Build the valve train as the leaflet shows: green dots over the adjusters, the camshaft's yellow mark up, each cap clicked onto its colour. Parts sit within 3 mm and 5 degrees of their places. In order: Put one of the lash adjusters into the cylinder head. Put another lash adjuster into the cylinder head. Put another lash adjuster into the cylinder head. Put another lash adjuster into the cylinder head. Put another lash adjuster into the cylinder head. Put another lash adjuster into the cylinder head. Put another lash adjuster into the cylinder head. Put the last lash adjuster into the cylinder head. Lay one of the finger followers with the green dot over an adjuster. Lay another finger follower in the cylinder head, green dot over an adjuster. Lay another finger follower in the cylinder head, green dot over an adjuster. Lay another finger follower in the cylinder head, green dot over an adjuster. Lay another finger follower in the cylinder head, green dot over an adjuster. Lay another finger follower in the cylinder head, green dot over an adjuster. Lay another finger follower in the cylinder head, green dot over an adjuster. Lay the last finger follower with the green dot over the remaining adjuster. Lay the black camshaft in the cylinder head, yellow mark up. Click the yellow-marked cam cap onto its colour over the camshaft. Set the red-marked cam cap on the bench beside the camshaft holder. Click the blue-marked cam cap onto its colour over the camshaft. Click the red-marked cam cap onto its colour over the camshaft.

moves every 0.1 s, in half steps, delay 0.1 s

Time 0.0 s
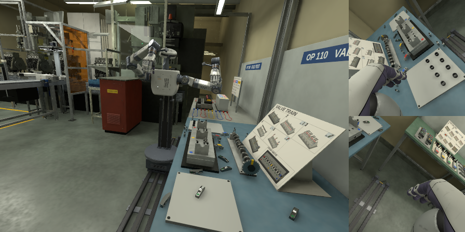C516 R459504553500600500482500402096t515488623i521606624m504606625r487607622l472604602e405488628 L582522593500600500518500598096t515512623i521394624m504394625r487393622l472396602e614534664

hold
Lm500502500
Li498500500m500519499r500511501l500502501
Li496500500m500544485r500542494l502524507
Li495500500m501555462r502563467l506554496
Lm502540457r503550448l507560468
Li498500500m502517470l505537455
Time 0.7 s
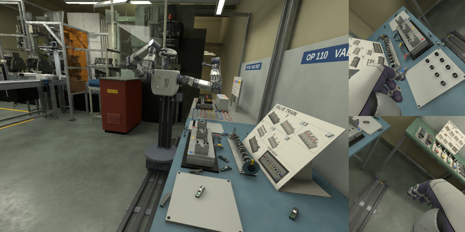C516 R459504553500600500482500402096t515488623i521606624m504606625r487607622l472604602e405488628 L582522593500600500518500598073t515512623i516396624m505453590r489457590l477451597e614534664

Ll501510465
Lm500501494l500500486
Lt500499500i500501500m500500495r500499495l500499494
R497496502 L499496498500502500500t500488501i500511501
R490492503 L496488498500504500500t500485501i500513501
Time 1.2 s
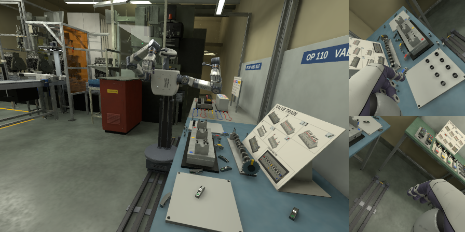C516 R459504553500600500482500402096t515488623i521606624m504606625r487607622l472604602e405488628 L582522593500600500519500598066t515508624i515399625m506457575r490460567l478461560e614534664

R476488510500502500500 L483486494500508500500t500485501i500515501
R459488517 L463488489500514500500t500487500i500514500
R434490525500504500500 L440500482500522500500t500486500i500513500
R413494533500504500500 L423514476500532500500t500487500i500512500
R393498542500506500500 L411536471500542500500t500489500i500511500
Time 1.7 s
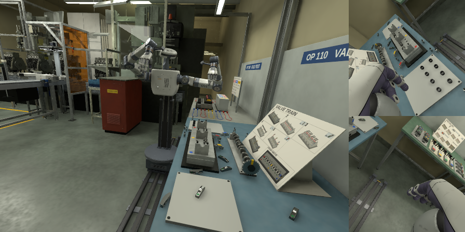C516 R448502558500600500480500402096t515488623i521606624m504606625r487607622l472604602e394488631 L572521590500600500532500595031t515485624i515422625m506457574r490460566l479461560e615525664

R378500549502508499500 L408556470500552500500t500492500i500505500
R368502552502510499500 L419576473498556501500t500499500i500504500
R365504554502510499500 L434588479499558503500i499500500
R365506554501510502500 L448598482499560503500t500495499i500508499m500500499r500500499l500500499
R365508554501510502500 L459602485499560503500t500499500i500501500m500499500r499500500l501500500
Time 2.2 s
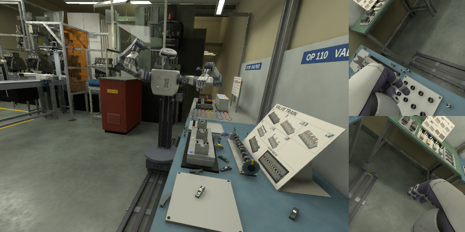C516 R417502570500600500473500404096t515488623i521606624m504606625r487607622l472604602e369492644 L554538584501600501570499571021t515479624i515429625m506457574r490460566l478461559e615516664

R365512554500512500500 L468608489498560501500t500492499i501508499m500500499r500500499l500500499
R366518553502512499500 L476610491498558501500t500501500i500497500m500500501r500500501l500500501
R366524553502512499500 L482616492498558501500t500501500e482460457
R368532552501510502500 L487618494498556501500
R370542551501510502500 L491616496500550500500
